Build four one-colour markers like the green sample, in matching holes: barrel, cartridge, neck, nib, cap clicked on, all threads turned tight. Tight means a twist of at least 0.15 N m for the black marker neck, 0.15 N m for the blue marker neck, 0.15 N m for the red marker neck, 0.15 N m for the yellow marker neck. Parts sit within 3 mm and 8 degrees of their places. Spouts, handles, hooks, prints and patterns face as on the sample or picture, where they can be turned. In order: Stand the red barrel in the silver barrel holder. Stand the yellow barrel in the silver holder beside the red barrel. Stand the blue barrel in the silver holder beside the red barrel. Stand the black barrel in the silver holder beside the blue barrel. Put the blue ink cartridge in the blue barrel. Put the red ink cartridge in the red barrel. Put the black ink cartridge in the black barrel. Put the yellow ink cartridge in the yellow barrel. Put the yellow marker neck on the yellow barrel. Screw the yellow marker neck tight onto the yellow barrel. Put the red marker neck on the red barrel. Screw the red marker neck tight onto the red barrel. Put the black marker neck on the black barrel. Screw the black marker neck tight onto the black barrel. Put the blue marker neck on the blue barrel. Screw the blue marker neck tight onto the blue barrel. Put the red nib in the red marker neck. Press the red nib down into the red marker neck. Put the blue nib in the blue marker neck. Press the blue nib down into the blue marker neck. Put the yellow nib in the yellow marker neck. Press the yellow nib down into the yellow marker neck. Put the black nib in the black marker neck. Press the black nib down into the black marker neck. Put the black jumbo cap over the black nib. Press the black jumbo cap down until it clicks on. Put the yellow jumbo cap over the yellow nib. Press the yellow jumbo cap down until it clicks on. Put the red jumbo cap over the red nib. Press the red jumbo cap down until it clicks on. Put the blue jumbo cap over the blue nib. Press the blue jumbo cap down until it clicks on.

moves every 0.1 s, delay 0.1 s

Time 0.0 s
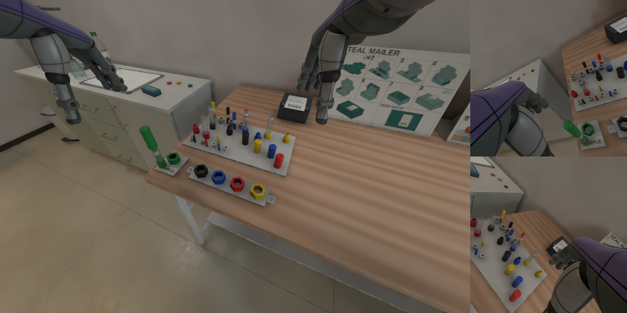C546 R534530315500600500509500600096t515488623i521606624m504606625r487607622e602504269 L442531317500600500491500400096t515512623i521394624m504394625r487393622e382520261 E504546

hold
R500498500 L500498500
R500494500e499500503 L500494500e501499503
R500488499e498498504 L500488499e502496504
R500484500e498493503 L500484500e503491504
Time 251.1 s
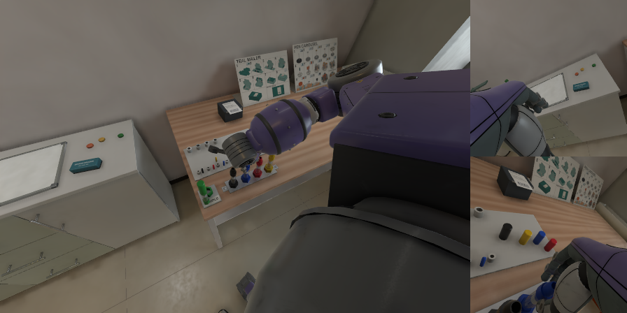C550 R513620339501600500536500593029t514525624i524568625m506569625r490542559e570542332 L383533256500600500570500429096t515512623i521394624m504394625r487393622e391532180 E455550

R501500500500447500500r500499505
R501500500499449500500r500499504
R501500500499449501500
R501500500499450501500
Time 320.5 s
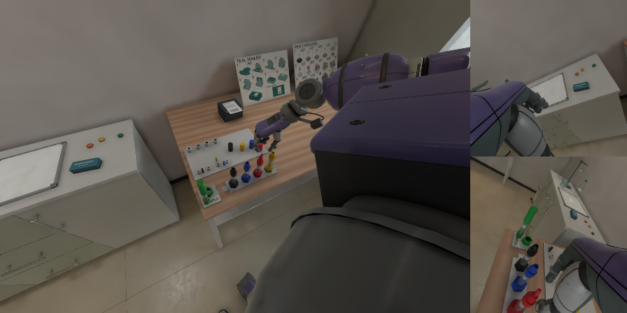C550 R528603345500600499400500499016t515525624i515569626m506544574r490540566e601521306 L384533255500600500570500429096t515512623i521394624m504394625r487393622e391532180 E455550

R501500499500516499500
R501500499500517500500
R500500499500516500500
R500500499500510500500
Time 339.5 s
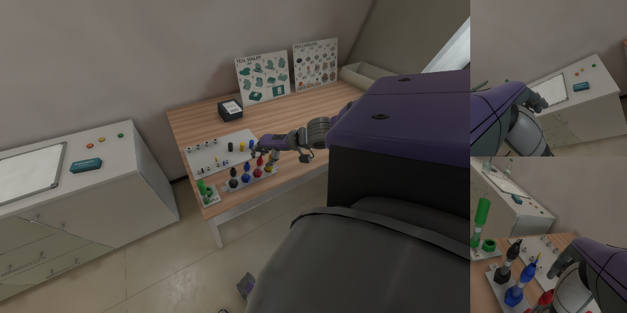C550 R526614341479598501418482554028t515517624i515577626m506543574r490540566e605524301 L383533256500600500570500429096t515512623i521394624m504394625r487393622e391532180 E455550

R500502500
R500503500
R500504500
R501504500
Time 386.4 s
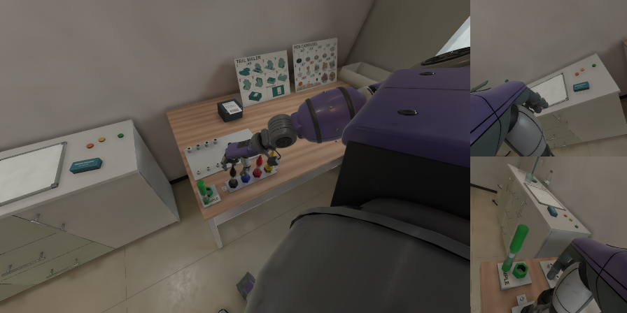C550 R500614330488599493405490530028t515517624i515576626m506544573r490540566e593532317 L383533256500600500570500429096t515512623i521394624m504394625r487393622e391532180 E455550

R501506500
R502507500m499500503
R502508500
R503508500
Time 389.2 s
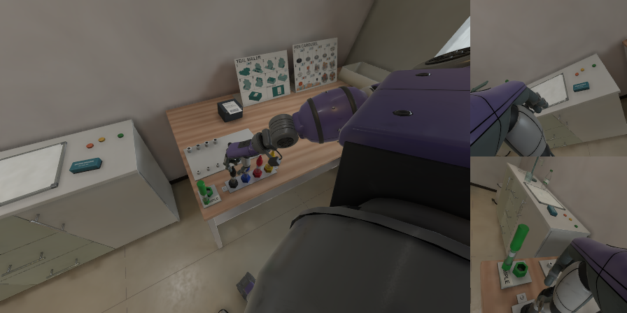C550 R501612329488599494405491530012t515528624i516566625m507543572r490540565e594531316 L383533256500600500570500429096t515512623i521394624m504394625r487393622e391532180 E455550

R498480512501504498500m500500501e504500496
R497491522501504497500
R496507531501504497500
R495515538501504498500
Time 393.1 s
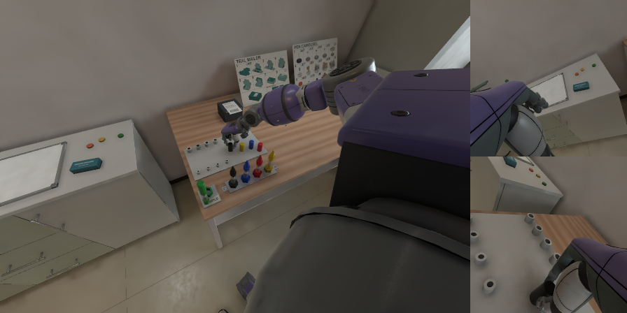C550 R496634381500600500414500550009t515529624i515563625m507544571r490540563e566542334 L383534256500600500570500429096t515512623i521394624m504394625r487393622e391532180 E455550

R502470472m500500497r500500497
R503468464500500501500
R503469459m500500497r500501497
R504469457
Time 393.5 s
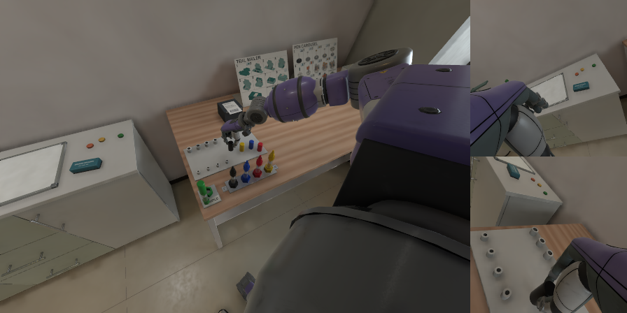C550 R497623372500600500414500550009t515529624i515563625m507544568r490540560e576536330 L383533256500600500570500429096t515512623i521394624m504394625r487393622e391532180 E455550

R503471458500500500500
R503471457t502513496m500500497r500501498
R503472457
R504476458
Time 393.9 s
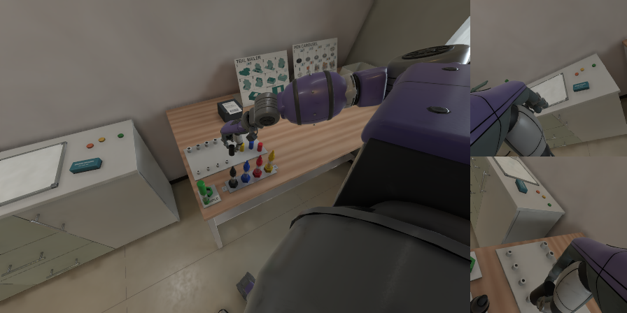C550 R498608351499600501414498551009t515529624i515563625m507544565r490541557e588532322 L383534256500600500570500429096t515512623i521394624m504394625r487393622e391532180 E455550

R503481462500500501500m500501499r500501499
R502493473
R501502483
R500504492
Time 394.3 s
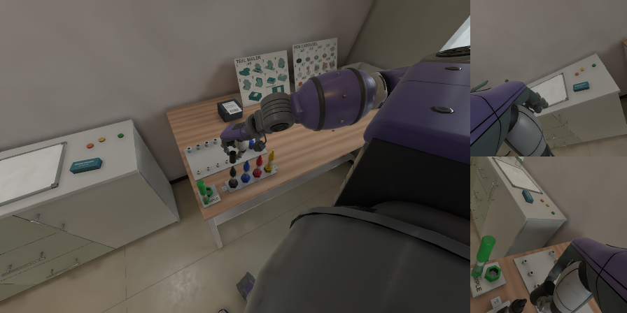C550 R500600335498600502414497551010t515529624i515563625m507544563r490543556e593531316 L383533256500600500570500429096t515512623i521394624m504394625r487393622e391532180 E455550

R500502497499499500500
hold
hold
R500506501500500499500
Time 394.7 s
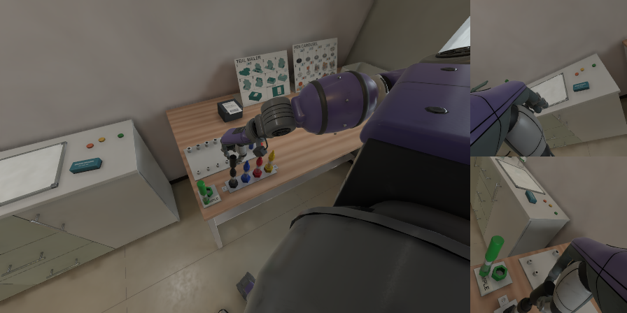C550 R500601333498600501413498550010t515529624i515563625m507545562r490543555e594531316 L383533256500600500570500429096t515512623i521394624m504394625r487393622e391532180 E455550

R499512501
R499516501
R500516500
R500514500
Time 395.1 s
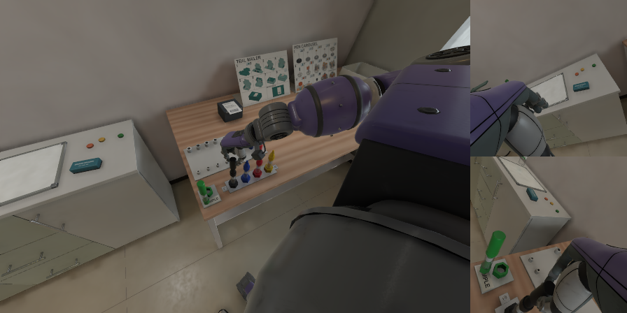C550 R499606333499600501413498550010t515529624i515563625m507545563r490543555e592531318 L383533256500600500570500429096t515512623i521394624m504394625r487393622e391532180 E455550

R500511500
R500508500
R500505500
hold
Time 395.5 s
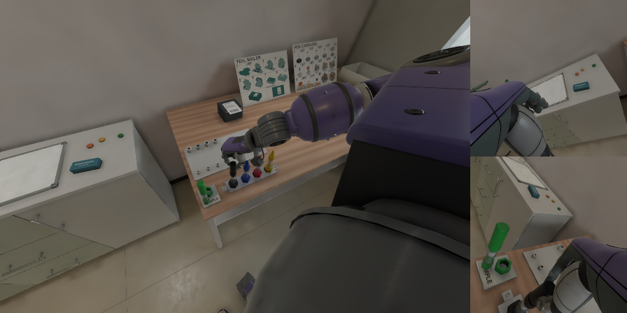C550 R500611333499600501413498550010t515529624i515563625m507545563r490543555e590532319 L383533256500600500570500429096t515512623i521394624m504394625r487393622e391532180 E455550

R500501500
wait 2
Rt502510498i502491498
R500499500t501503499i501497499
Rt500499500i500501500
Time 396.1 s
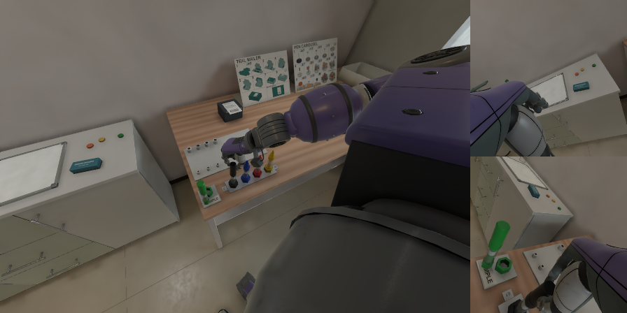C550 R499611333499600501413498550010t515529624i515563625m507545563r490543555e590533320 L383533256500600500570500429096t515512623i521394624m504394625r487393622e391532180 E455550

R500498500i499501500
R500494500500499499500t500498500i500502500
R500490500500497499500t500498500i500502500
R501487500500495500500t500495500i500505500m500500502r500499502
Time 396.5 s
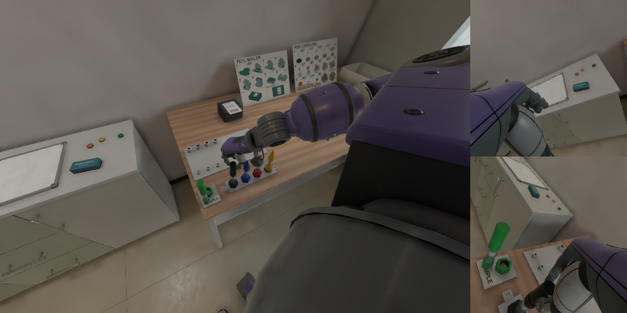C550 R500610333499600501413499550013t515527624i515565626m507545563r490543555e590532319 L383534256500600500570500429096t515512623i521394624m504394625r487393622e391532180 E455550

R502486500499495500500t500497500m500499506r500499505
R507490497499495500500r500499505e510500490
R511495496500496499500m499500506r500499505e512501487 Le500500500
R511499496500496499500m499500506r500499505
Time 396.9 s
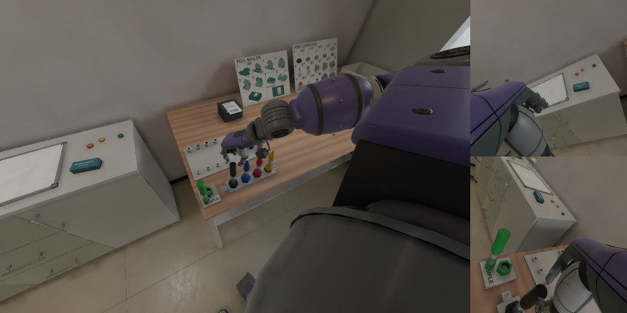C550 R501604332500600500410500543018t515524624i515570626m507544567r490542560e594530316 L384533255500600500570500429096t515512623i521394624m504394625r487393622e391532180 E455550

R509501497500496500500m500500502r500499505
R507508497499497500500m500500502
R501506499m500500502
R500506500
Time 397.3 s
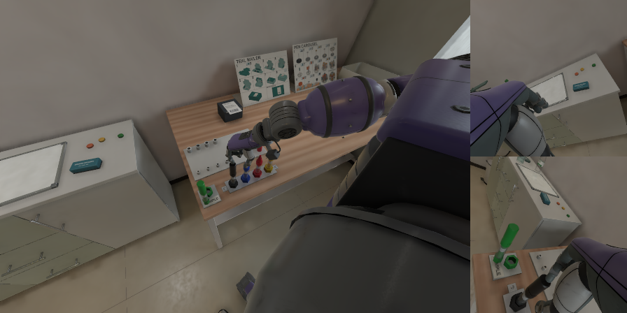C550 R505605331500600500408500538019t515523624i515570626m506544571r490540565e597531312 L383534256500600500570500429096t515512623i521394624m504394625r487393622e391532180 E455550

R501507500m500500502
R501508500
R502510500
R502512500i499502500
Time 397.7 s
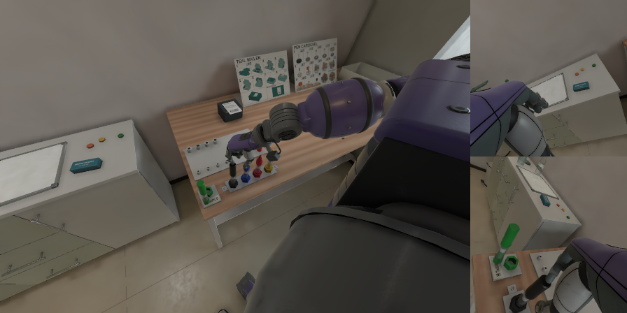C550 R504606331498600501407498538018t515523624i515569625m506543574r490540566e597531313 L383534256500600500570500429096t515512623i521394624m504394625r487393622e391532180 E455550

R503513500
R503513500i500504501
Ri500505502
Ri500506503
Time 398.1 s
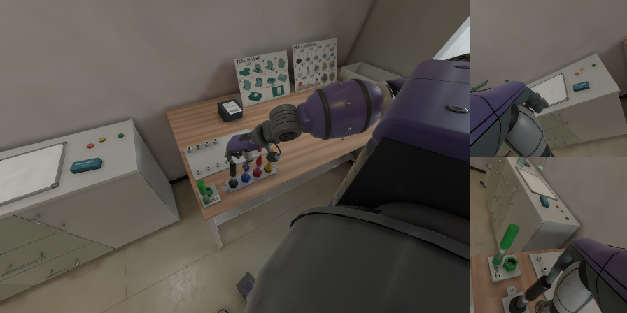C550 R504607332497600502407497538017t515523624i515567623m506543574r490540566e597531313 L383534256500600500570500429096t515512623i521394624m504394625r487393622e391532181 E455550

Ri500507503
hold
Ri499508503
Rt500499500i499509503
R504511500i499510502
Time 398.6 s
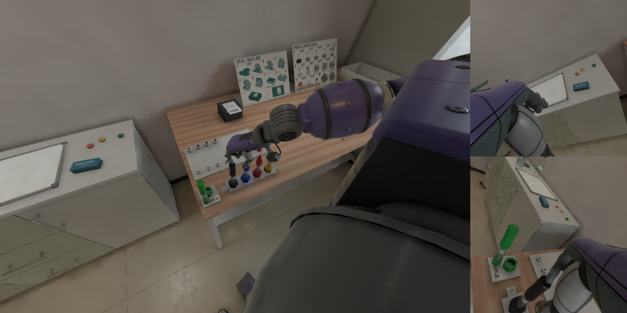C550 R504606332496600502407496538017t515523624i515568625m506543574r490540566e597531313 L383534256500600500570500429096t515512623i521394624m504394625r487393622e391532181 E455550

R504508500i500510502
R503503500
R502496500
R501491504499502497500
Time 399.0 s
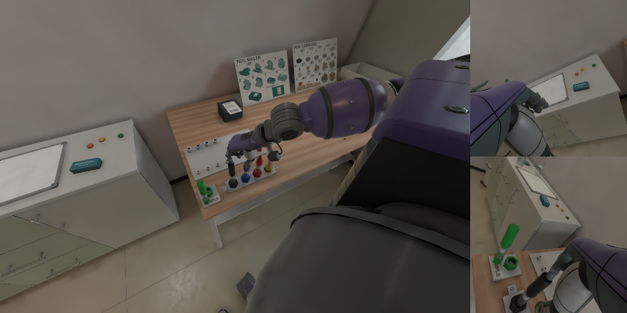C550 R505605331498600501407498538023t515523624i515576627m506543574r490540566e597531312 L383533256500600500570500429096t515512623i521394624m504394625r487393622e391532180 E455550

R500489509500503498500i500497499
R501496518500506499500i500494498
R503505530500509500500
R504514538500509500500i500497499
